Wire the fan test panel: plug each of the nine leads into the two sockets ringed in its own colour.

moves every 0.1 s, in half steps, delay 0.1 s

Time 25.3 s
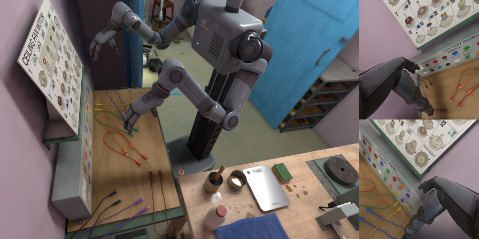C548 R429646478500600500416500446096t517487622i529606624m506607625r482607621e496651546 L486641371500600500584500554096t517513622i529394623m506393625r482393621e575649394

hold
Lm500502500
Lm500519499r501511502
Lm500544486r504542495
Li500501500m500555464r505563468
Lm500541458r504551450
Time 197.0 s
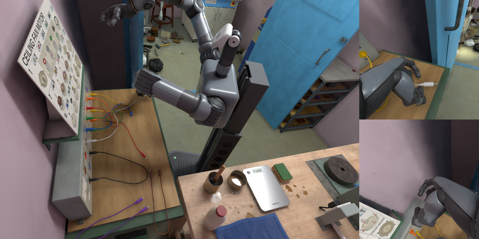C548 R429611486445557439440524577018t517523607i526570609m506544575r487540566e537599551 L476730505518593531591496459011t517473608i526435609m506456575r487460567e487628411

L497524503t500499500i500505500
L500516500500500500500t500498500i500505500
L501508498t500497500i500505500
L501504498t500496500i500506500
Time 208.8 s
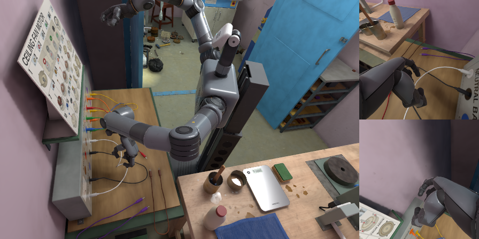C548 R430611486445557439440524577018t517523607i526570609m506544575r487540566e537599551 L465707370456587476414467538018t517478607i526430609m506456575r487460566e516622341

L494504616501480496500
L490506615503480497500
L490506613503480497500
L489508611503480497500
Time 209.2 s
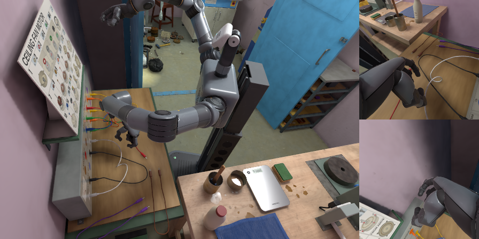C548 R430611486445557439440524577018t517523607i526570609m506544575r487540566e537599551 L463708394463588470408470525018t517478607i526430609m506456575r487460566e500623357

L489510613503480497500e444520586
L487512612503482497500e452520587
L484512614503482497500e457528590
L485514612503480497500e466532588
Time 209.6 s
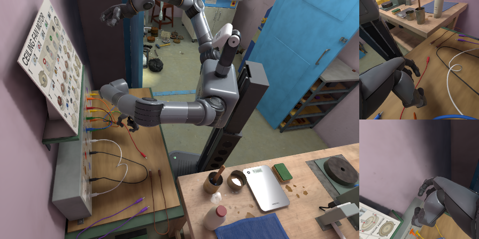C548 R430611486445557439440524577018t517523607i526570609m506544575r487540566e537599551 L461710418470589466404472510018t517478607i526430609m506456575r487460566e489628376

L485518612505478497500
L485520612504476499500
L483520609504476499500
L482526607505474497500
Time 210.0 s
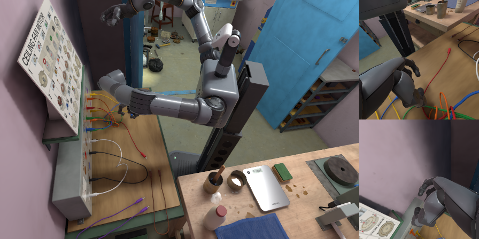C548 R430611486445557439440524577018t517523607i526570609m506544575r487540566e537599551 L458713443479590463403475493018t517478607i526430609m506456575r487460566e484638396

L482532607505468495500
L485538589505466497500
L488538559507468498500
L492530531506476500500
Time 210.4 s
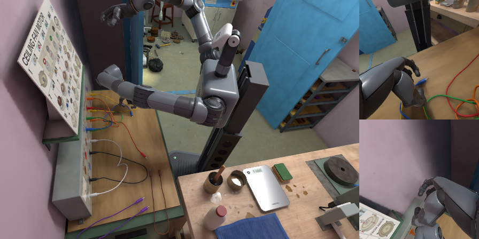C548 R430611486445557439440524577018t517523607i526570609m506544575r487540566e537599551 L455720463491592462407479470018t517478607i526430609m506456575r487460566e485650413

L494514509504488501500
hold
L499500498
hold
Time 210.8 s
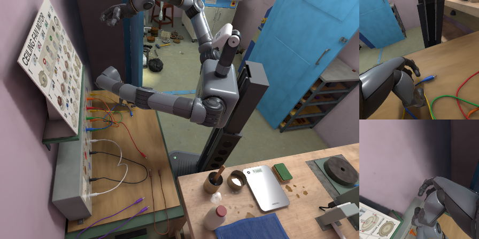C548 R430611486445557439440524577018t517523607i526570609m506544575r487540566e537599551 L455723466495593463410480462018t517478607i526430609m506456575r487460566e486652414

L507512498500496500500t500495500i500505500
L520530493500492500500
L523540492500490500500i500505500
L516536496500490500500i500505500
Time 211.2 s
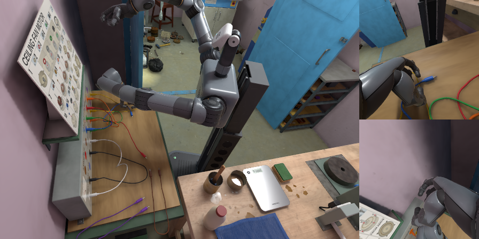C548 R430611486445557439440524577018t517523607i526570609m506544575r487540566e537599551 L457727465496593463411480459012t517474607i526434609m506456575r487460566e485654410

L507526498t500499500i500505500
L504518501500498500500t500498500i500505500
L502514501t500497500i500505500
L500508500t500497500i500505500
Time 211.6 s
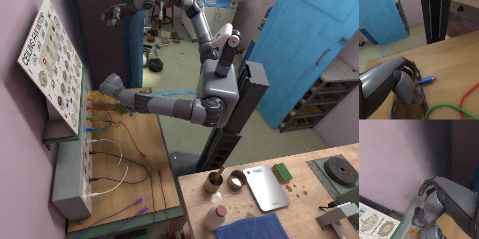C548 R430611486445557439440524577018t517523607i526570609m506544575r487540566e537599551 L459733465497593463413480455007t518472608i525440609m506456575r487460566e485656410

Lt500497500i500505500
Lt500497500i500505500
Lt500496500i500505500
Lt500496500i500505500
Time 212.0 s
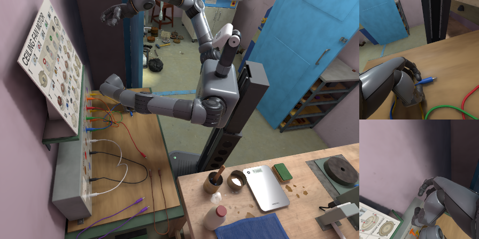C548 R430611486445557439440524577018t517523607i526570609m506544575r487540566e537599551 L459733465497593463413480455001t518468608i525446609m506456575r487460566e485657410

L499502498t500496500
Lt500498499i500502499
Lt501494497i500506497m500500498r500500498
L498500499t501490495i499509494m500500497r500500497
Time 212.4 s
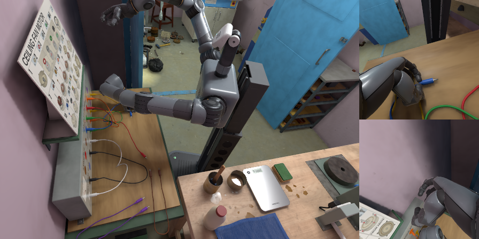C548 R430611486445557439440524577018t517523607i526570609m506544575r487540566e537599551 L459733465497593463413480455000t517466608i524448609m506456575r487460566e485657410

L498492499t501489495i499510494m500500497
L500484500t501491496i499508495m500500497r500500497
L502474501t502495498i500505497m500500497r500500497
L502468501i500504498m500500497r500500497
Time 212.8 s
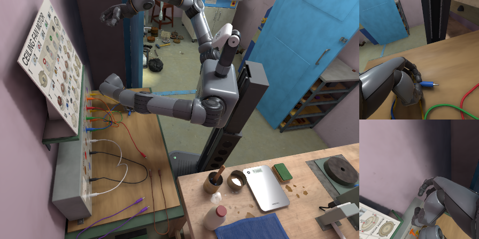C548 R429611486445557439440524577018t517523607i526570609m506544575r487540566e537599551 L459731464497593463413479455000t516464607i524450608m506456571r487460563e485655409

L500474500m500500497r500500497
L500486500t502496499m500500497
Lm500500497r500499498
hold
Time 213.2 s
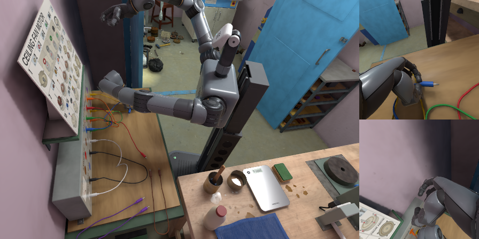C548 R430611486445557439440524577018t517523607i526570609m506544575r487540566e537599551 L459727464497593463413479455000t516465608i524449609m506456567r487460559e485653409

hold
L503486497509508506500t502495497i500505497m500500499r500499499
L506470491517520513500
L516452477522532518500t502494498m500499498r500499499
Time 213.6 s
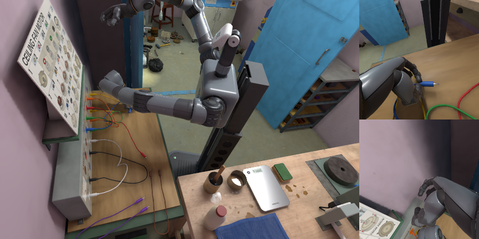C548 R429611486445557439440524577018t517523607i526570609m506544575r487540566e537599551 L459725464493594467412479458000t516465608i524450609m506456565r487458558e484648403

L528444464525540521500t502495498r500499499
L537442448527544524500i500504498m500499500
L541446430525544521500i500505497m500500501r500500501e525438383
L541454416520544518500
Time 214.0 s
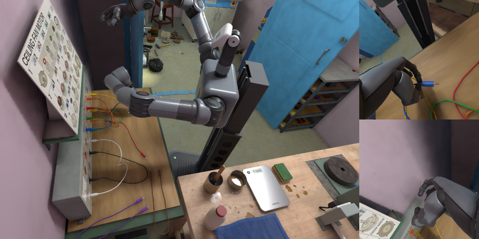C548 R430611486445557439440524577018t517523607i526570609m506544575r487540566e537599551 L464713456470595491407468481000t516465608i524450609m506455564r486457557e486634380

L539462407516544517500i500504498m500501502r500501502
L533472399514540518500m500501503r500501502
L528478394512538518500m500501503r500501503
L520486394509534515500m500500503
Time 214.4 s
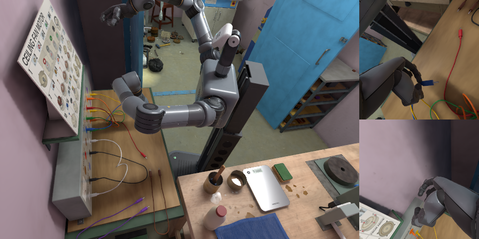C548 R430611486445557439440524577018t517523607i526570609m506544575r487540566e537599551 L471706437457589514411456505000t516465608i524450609m506456567r487458559e500628354

L512492392506532516500i500505497
L502500391506530518500t501494497m500500501
L495506393506528518500t502493497i500506496m500500499r500500499
L487512393503524519500i500507496m500500498
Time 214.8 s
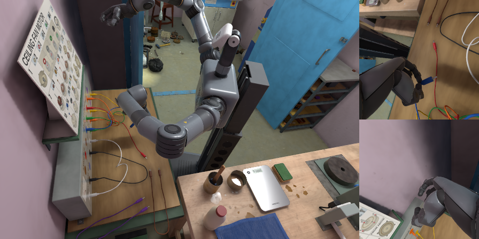C548 R430611486445557439440524577018t517523607i526570609m506544575r487540566e537599551 L473704414450581531421443522000t517465608i524450609m506456569r487459561e522628335

L480516395503522519500t502494497i500506496m500500497r500499497
L473520398505520522500t501494498i499505497m500500497
L466524402504518524500t501494497m500500497r500499498
L459530406503516526500m500499498r500499498
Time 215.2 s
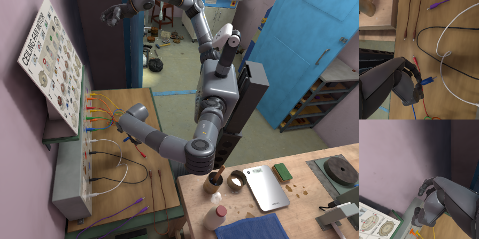C548 R430611486445557439440524577018t517523607i526570609m506544575r487540566e537599551 L468708392444571542435431532000t516464608i524450609m506456566r487458558e542628328

L452536415505514526500i500506496
L444540423509510529500t502493497
L438542430510506532500t502492496i499508495m500500499
L444540448509502529500t502491496
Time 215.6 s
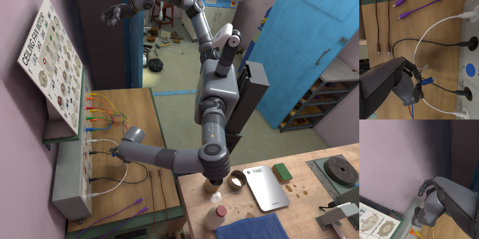C548 R430611486445557439440524577018t517523607i526570609m506544575r487540566e537599551 L457715374435556551454417533000t516464608i524450609m506455564r486457557e547629326

L454532469508500523500t502490495i499509494
L474518489505500514500t502489495i499510493
L492506498
Lt502490496i499509494
